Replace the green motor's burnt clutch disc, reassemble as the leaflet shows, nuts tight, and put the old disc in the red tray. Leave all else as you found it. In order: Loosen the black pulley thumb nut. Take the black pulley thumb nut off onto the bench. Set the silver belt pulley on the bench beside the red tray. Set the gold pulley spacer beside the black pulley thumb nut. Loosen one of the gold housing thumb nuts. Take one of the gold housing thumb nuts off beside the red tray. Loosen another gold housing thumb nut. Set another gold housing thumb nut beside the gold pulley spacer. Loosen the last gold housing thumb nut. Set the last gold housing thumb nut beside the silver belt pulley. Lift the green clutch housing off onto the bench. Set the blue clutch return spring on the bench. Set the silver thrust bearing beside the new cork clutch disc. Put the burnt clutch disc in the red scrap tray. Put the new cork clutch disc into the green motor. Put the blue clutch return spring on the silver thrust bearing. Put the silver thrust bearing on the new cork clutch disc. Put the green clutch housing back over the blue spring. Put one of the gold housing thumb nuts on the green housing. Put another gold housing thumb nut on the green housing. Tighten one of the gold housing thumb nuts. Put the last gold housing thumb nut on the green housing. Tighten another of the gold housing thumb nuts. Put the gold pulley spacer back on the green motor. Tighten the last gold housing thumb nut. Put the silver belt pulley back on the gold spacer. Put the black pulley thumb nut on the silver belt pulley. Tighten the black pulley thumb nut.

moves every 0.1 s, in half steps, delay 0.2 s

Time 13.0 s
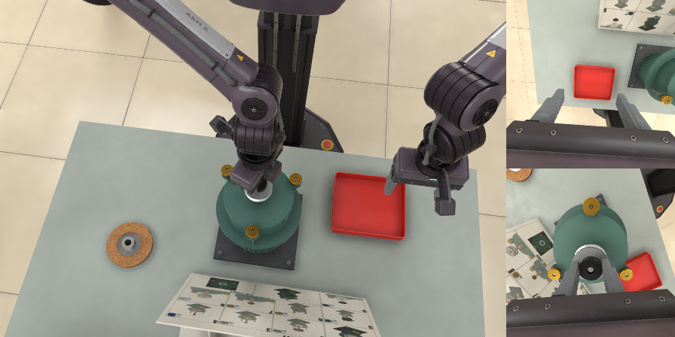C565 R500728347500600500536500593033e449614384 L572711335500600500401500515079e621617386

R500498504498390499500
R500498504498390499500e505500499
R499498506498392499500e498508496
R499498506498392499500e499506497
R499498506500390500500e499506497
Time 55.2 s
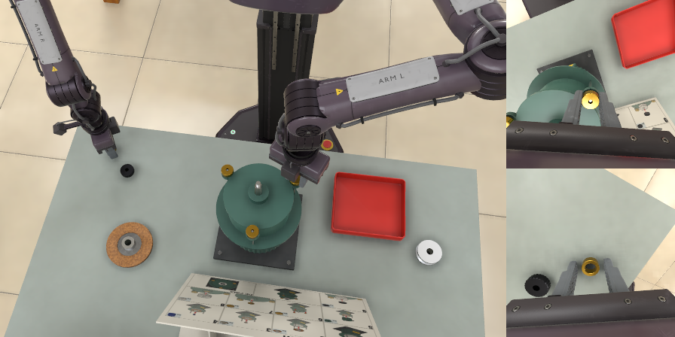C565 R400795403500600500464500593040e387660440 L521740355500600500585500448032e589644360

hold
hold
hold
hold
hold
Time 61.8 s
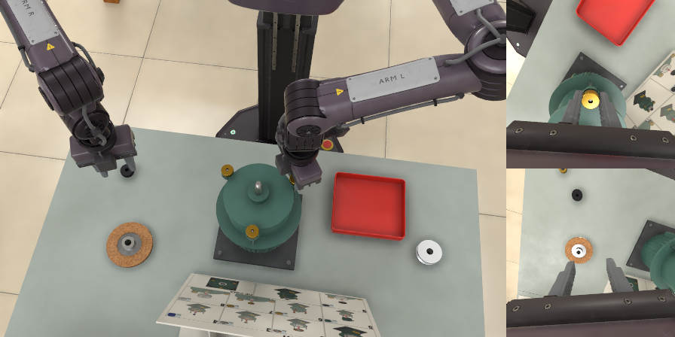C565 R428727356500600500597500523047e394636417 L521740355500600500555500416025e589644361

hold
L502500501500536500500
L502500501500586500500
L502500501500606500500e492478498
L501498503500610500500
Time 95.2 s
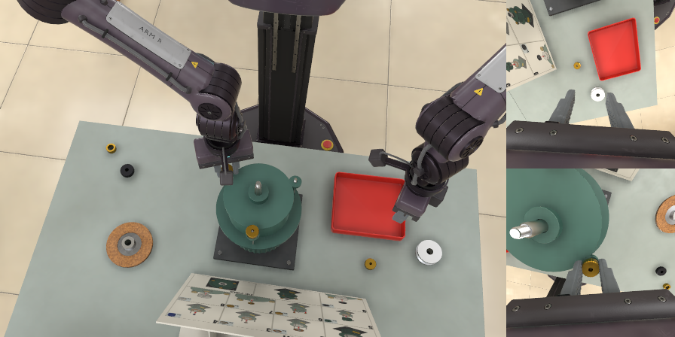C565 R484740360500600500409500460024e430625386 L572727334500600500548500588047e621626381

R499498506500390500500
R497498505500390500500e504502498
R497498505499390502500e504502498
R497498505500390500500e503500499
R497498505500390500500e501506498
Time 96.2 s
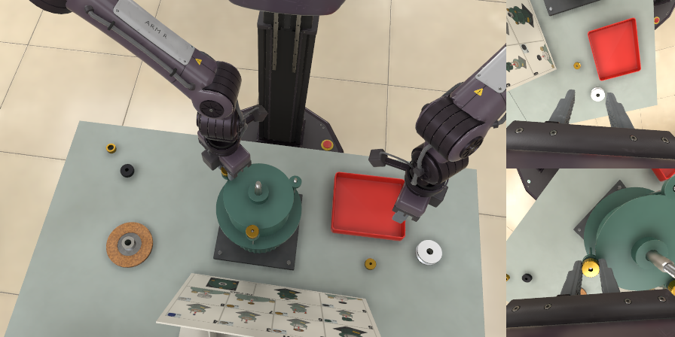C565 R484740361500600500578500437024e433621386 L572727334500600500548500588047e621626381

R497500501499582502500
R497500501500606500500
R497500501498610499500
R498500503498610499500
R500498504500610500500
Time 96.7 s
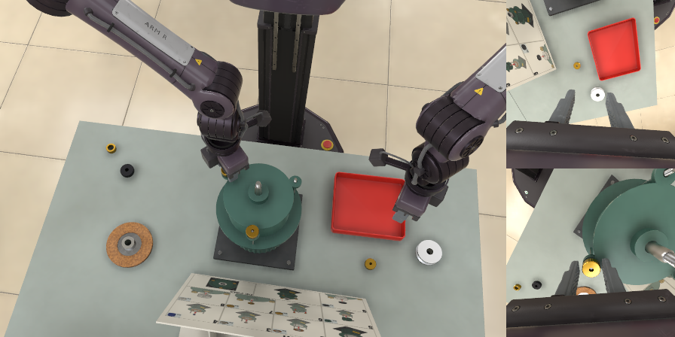C565 R484740361500600500525500403034e429627386 L572727334500600500548500588047e621626381

R501498503500610500500e489526498
R499500502500610500500
R499500502498610499500
R498500503500608500500
R498498503500608500500e496522500
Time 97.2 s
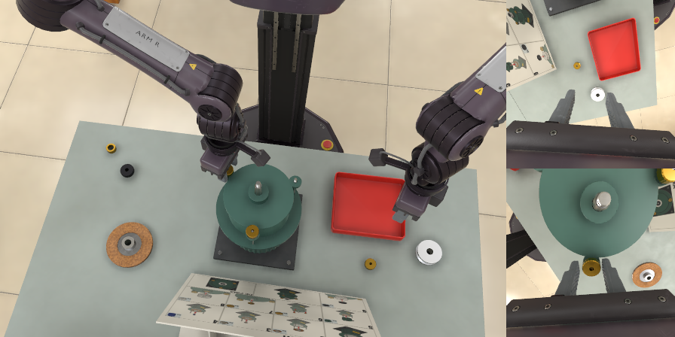C565 R484740361500600500436500423034e424635386 L572727334500600500548500588047e621626381

R499498502500610500500
R499498502500610500500
R498500503500608500500
R498500503499608502500
R499498502499610502500e498514499
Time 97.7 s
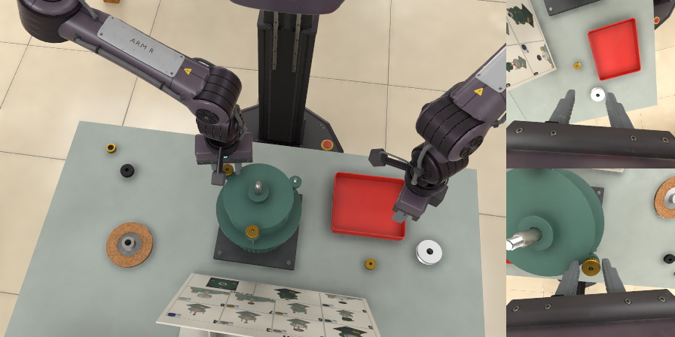C565 R484740361500600500404500527034e421642387 L572727334500600500548500588047e621626381

R499498502498610499500e503494499 Le496504495
R498498503498610499500
R498498503500608500500e500502500
R498500503500608500500e505498499
R499500502500610500500e505502499
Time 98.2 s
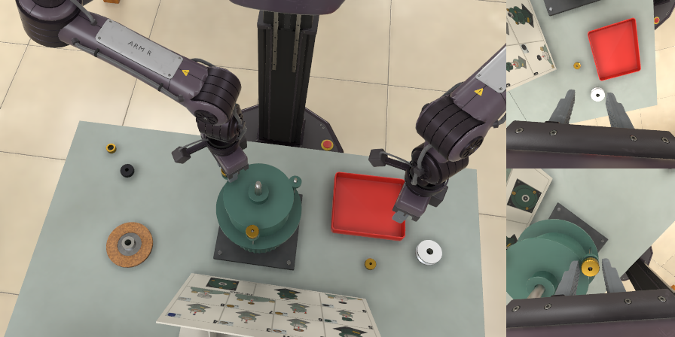C565 R484740361500600500466500594034e421644388 L572727334500600500548500588047e621626381

R501500503500610500500e504498498
R499498502500610500500
R499498502500608500500e500500500 Le494502494
R498498503498608499500e500496500
R498498503498604499479
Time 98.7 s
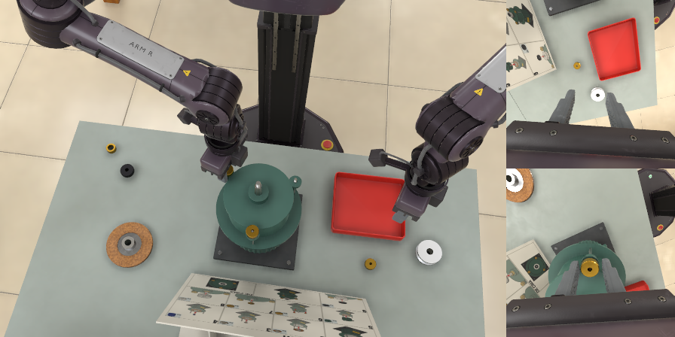C565 R484740361500600500571500570034e421644387 L572727334500600500548500588047e621627381

R498500503501570498500e500510500 Le494502494
R498500503500524500500
R499498502500464500500
R499498502500414500500
R501498503500394500500e510478494
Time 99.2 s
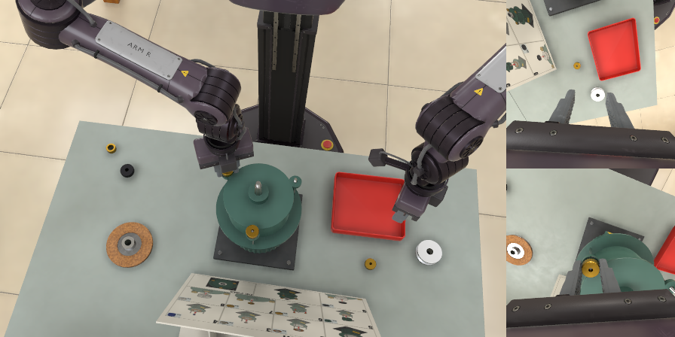C565 R484740361500600500593500537025e421644387 L572727334500600500548500588047e621627381

R501498503500390500500
R500498504500390500500
R500498504500390500500e514474496
R500498504500390500500
R500498504500390500500
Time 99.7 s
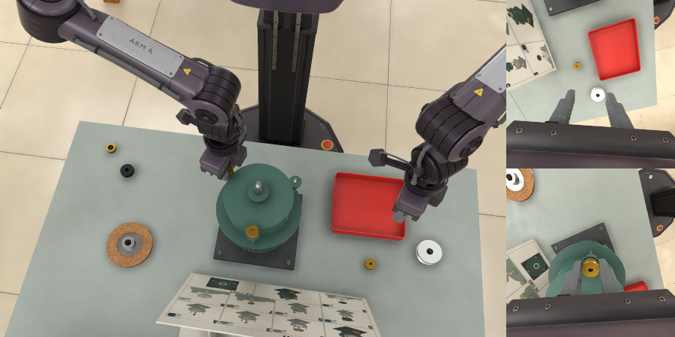C565 R484740361500600500526500597024e423637387 L572727334500600500548500588047e621626381

R500498504500390500500e516474496
R501498505500390500500
R501498505500390500500e521472496
R501498505500390500500
R500498507500390500500
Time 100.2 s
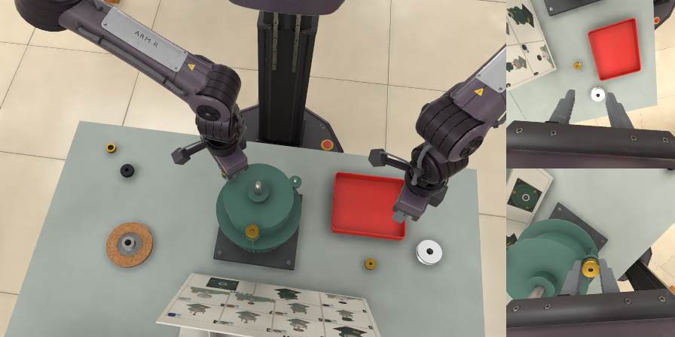C565 R484740360500600500422500563024e427630386 L572727334500600500548500588047e621627381

R499498506500390500500e524472498
R499498506500390500500
R499498506500390500500e513490498
R499498506500392500500e508498498
R499498506500392500500e504504498
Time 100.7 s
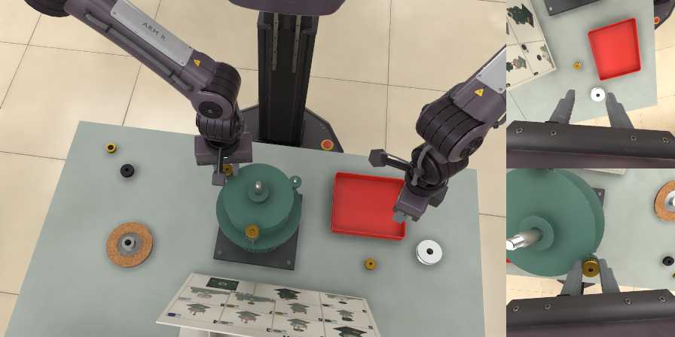C565 R484740360500600500403500474024e431623386 L572727334500600500548500588047e621627381

R499498506499390502500e504502498
R497498505500390500500e504502498
R497498505500390500500e501504498
R497498505500390500500e501504498
R497498505500392500500e503500499
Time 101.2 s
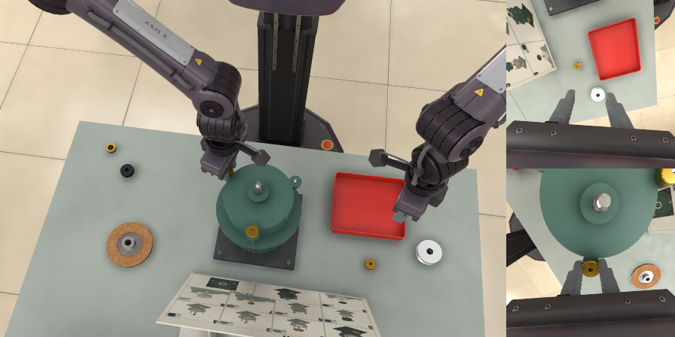C565 R484740360500600500474500403024e431623386 L572727334500600500548500588047e621627381

R497498505500392500500e505498499
R497498505500390500500
R498498503500396500515
R498498503500432500510
R498498503500468500500
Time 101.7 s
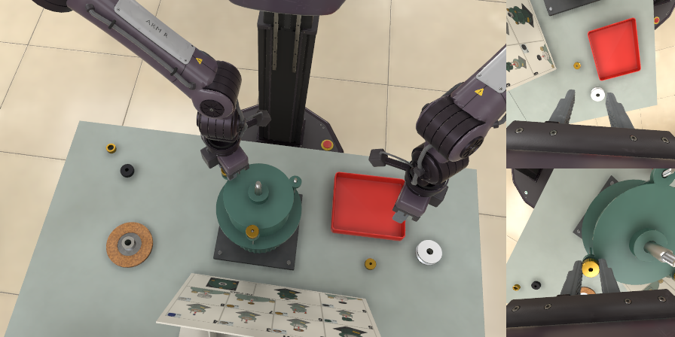C565 R484740361500600500577500436024e434620386 L572727334500600500548500588047e621627381

hold
hold
hold
hold
R499500502500546500500
R498500503498592499500
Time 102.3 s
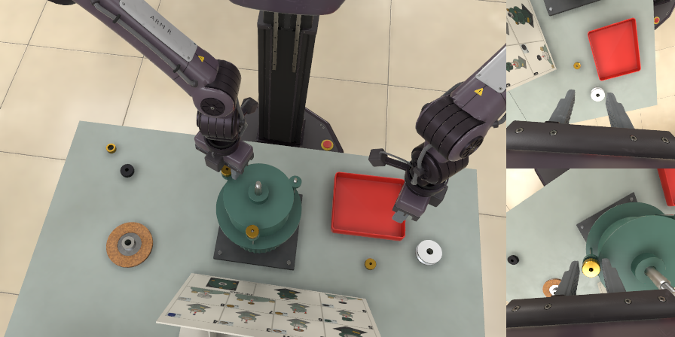C565 R484740361500600500585500447034e435619386 L572727334500600500548500588047e621627381

R496500502498608499500
R496498502500610500500
R499498502500610500500
R499500502500610500500
R499500502500610500500e489526498
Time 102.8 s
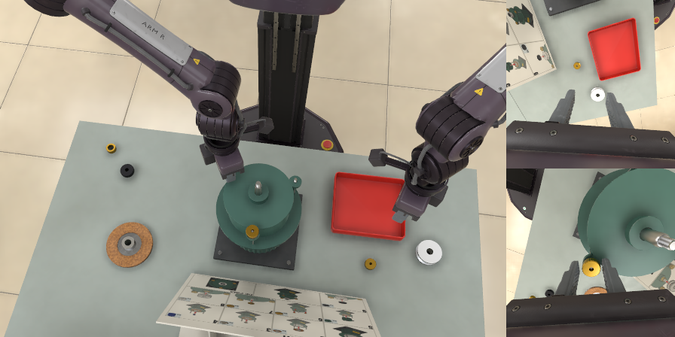C565 R484740361500600500504500400034e428627386 L572727334500600500548500588047e621627381

R498500503500610500500
R500498504500608500500
R498498503500608500500
R498500503500610500500
R499500502499610502500e497524498
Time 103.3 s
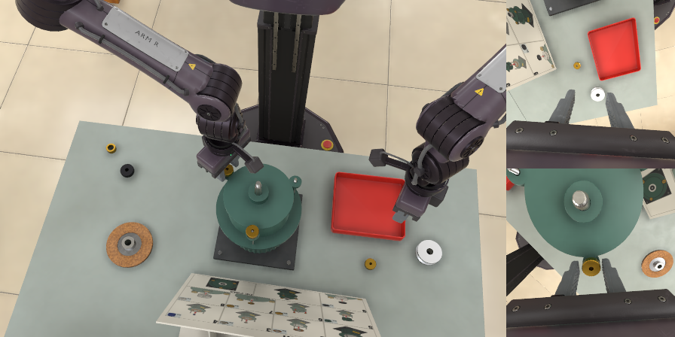C565 R484740361500600500422500438034e424635387 L572727334500600500548500588047e621627381

R499498502499610502500
R499498502498608499500
R498500503500608500500
R498500503500610500500e495522501
R499500502500610500500e500514500
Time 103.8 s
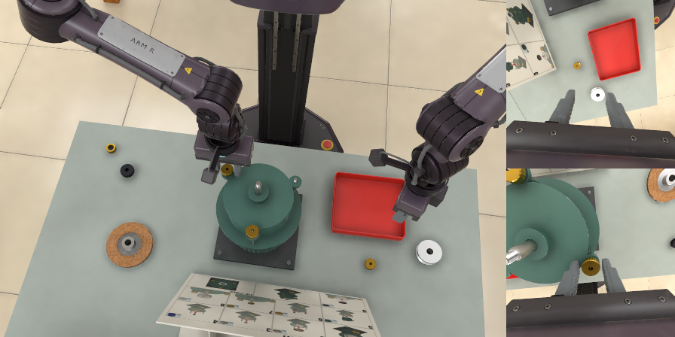C565 R484740361500600500407500537034e421642387 L572727334500600500548500588047e621626381

R498498503500608500500e503498499
R499498502500608500500
R501498503500610500500e503502499 Le494502494
R498500503500610500500e504496498 Le494504494
R498498503500610500500e500500500
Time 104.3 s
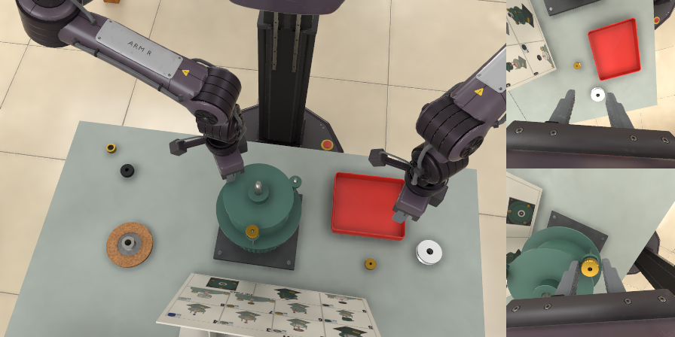C565 R484740361500600500486500599034e421644387 L572727334500600500548500588047e621627381

R499498502500608500500e501494498
R499498502500608500500
R499500502500610500500e500504500
R498502503500604500479e501496498
R499498502500568500500
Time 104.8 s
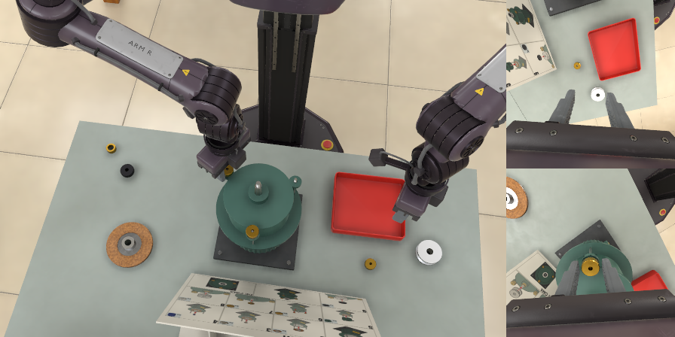C565 R484740361500600500578500562034e421644387 L572727334500600500548500588047e621627381

hold
R498500503500464500500
R499498502498414499500
R501498503498394499500e509474496
R500498504500392500500
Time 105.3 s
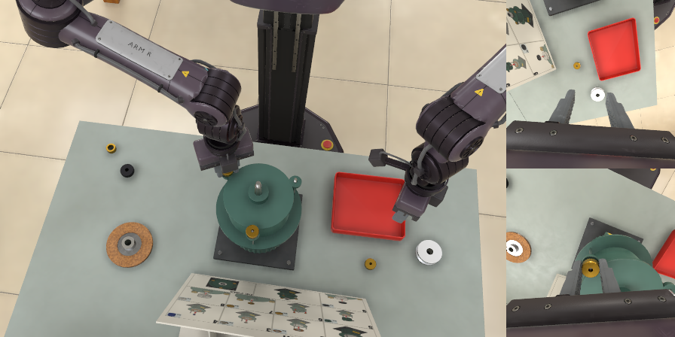C565 R484740361500600500584500555025e421642387 L572727334500600500548500588047e621626381

R500498504500390500500
R500498504500390500500e514472496
R500498504500390500500
R500498504500390500500
R500498504500390500500e515474497
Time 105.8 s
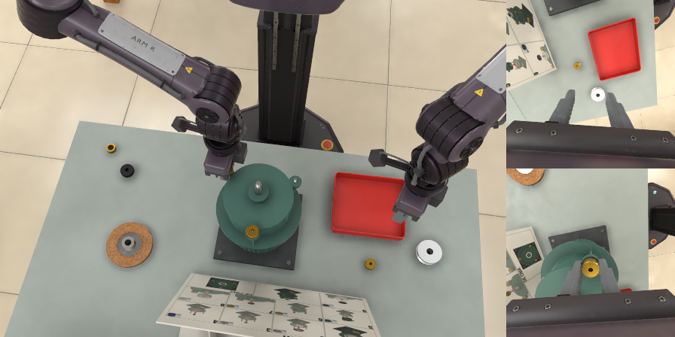C565 R484740360500600500506500600024e424634386 L572727334500600500548500588047e621627381

R500498504500390500500
R500498504500390500500
R500498504500390500500e520470498
R499498506500390500500
R499498506500390500500
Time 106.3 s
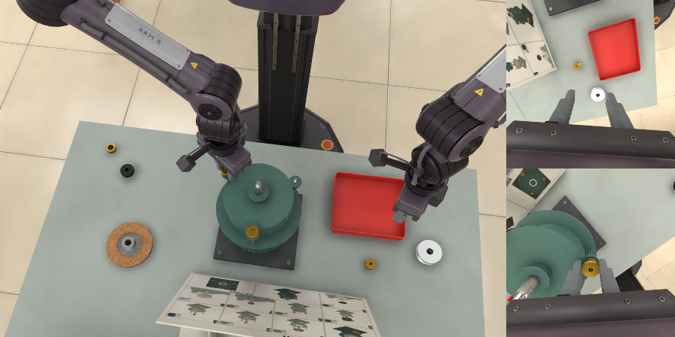C565 R484740360500600500416500554024e429627386 L572727334500600500548500588047e621627381

R499498506500390500500e512488500
R499498506500392500500
R499498506500390500500e501502498
R499498506500390500500
R499498506500390500500e501504498
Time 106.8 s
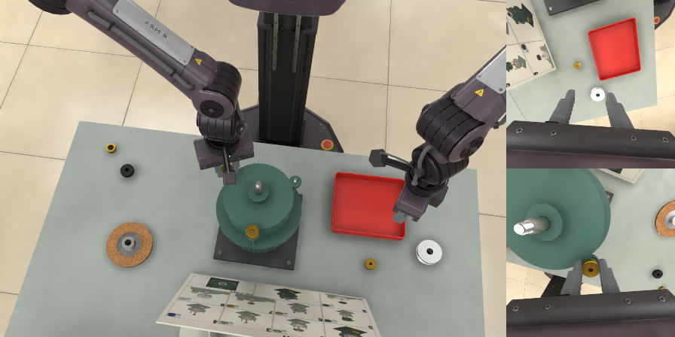C565 R484740360500600500416500446024e431623386 L572727334500600500548500588047e621627381

R499496506500390500500e500500500
R497496505500392500500e503500499
R498494503500390500500e498504499
R498496503500390500500e501504498
R498496503500390500500e503500499
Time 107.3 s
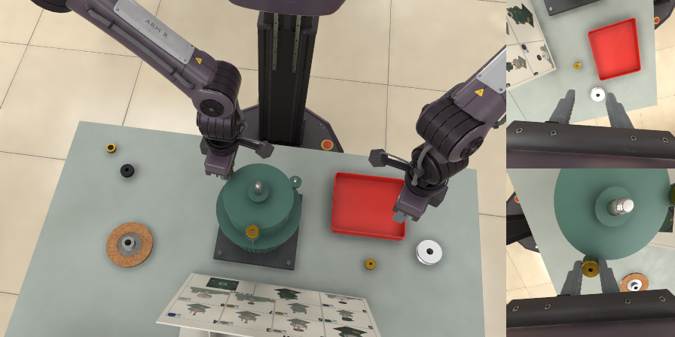C565 R484739361500600500495500400024e431622386 L572727334500600500548500588047e621627381

R498496503500390500500e505498499
R498496503500398500500
R498496503500438500500
hold
R498498503500498500500
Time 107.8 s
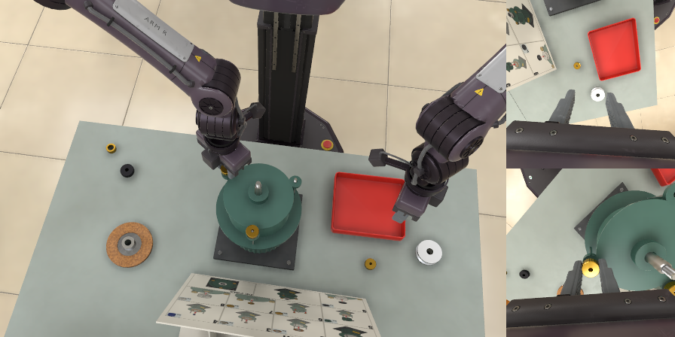C565 R484739361500600500581500442024e433620387 L572727334500600500548500588047e621627381

hold
R498494503 L492498502500502500500
R490472508500504500500 L466498499498512499500
R479452516500508500500 L435500496498522499500
R454464531500520500500 L410500496500528500500
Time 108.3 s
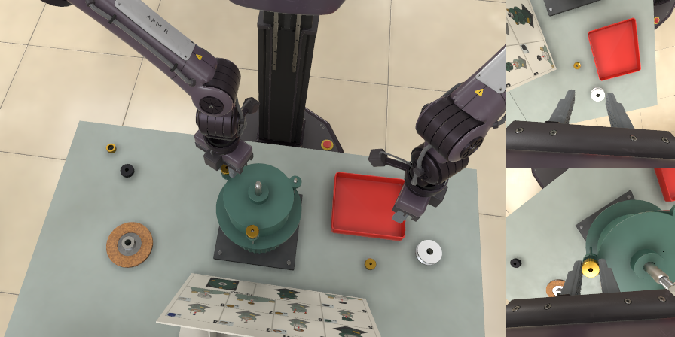C565 R484738361500600500582500442024e432618388 L571727334500600500549500587047e619626379

R434492545500530500500 L397500490500532500500
R429516549500534500500 L392502490500534500500e414492452
R436530546500534500500e429546530 L395502489500534500500e410492459
R441544544500534500500e422576531 L398500491500532500500
R442554543500534500500e422588538 L398500491499532502500
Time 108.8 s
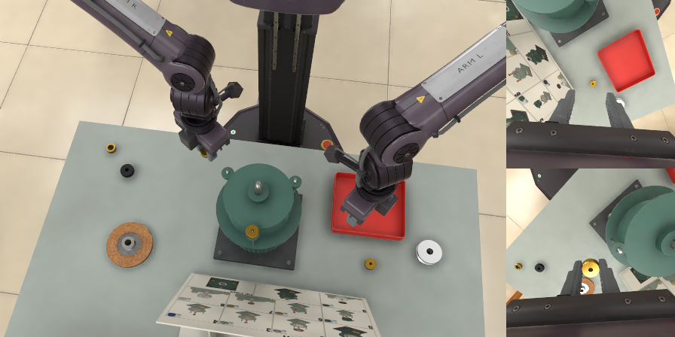C565 R469734371500600500566500425024e415620397 L545728331500600500572500569047e598624367

R445556542500534500500e431590546 L398502491499534502500
R445556542500536500500e441586553 L398502491500534500500
R445556542500536500500e447576559 L398502491500532500500
R443556541499534502500e457558561 L401504491499532502500
R444556539499534502500e468544558 L412516492499530502500
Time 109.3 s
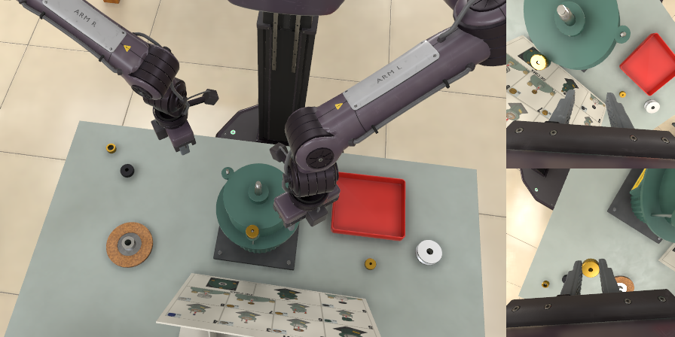C565 R454750382500600500537500407024e396643412 L516729328501600500590499543047e572625361

R449556540500534500500e471540562 L427530494499524502500e411526506
R449554540500534500500e476532560 L458546496499514502500e437526505
R446554540500534500500e481524556 L489554498497506501466e466534499
R448556541500534500500e486526555 L504538500
R449556540499534502500e488524551 L506514501
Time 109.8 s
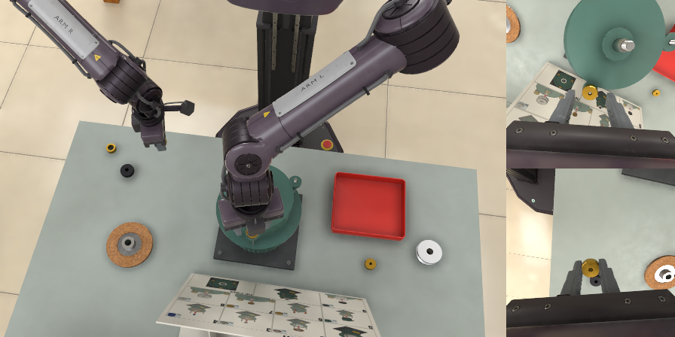C565 R438766393500600500505500400024e388653429 L497737326500600500597500523047e553631362

R446554540499534502500e492516542
R447554539498532499500e496510530 L503498502500492500500
R458556531498526499500e500512512 L502498501500452500500
R471556522500518500500e505522496 L502498501500412500500
R487544511500510500500e506526494 L502498501500394500500
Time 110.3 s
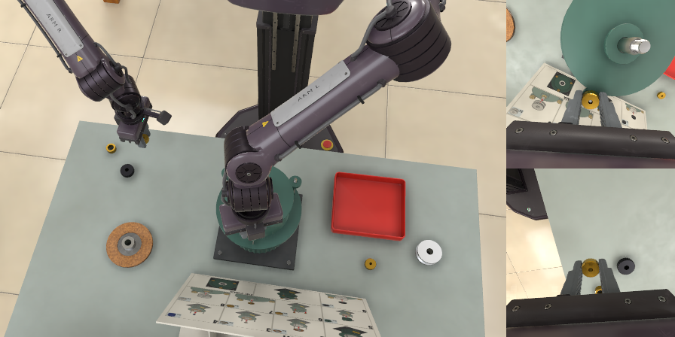C565 R423782403500600500474500404024e386657439 L497741326500600499596500529024e554634361

R501530503 L503498502500390500500
R503524502 L503498502499390502500
R502522501500500500517 L502498504499392502500
R501514503 L504498505499390502500
R502504504 L504498505499390502500
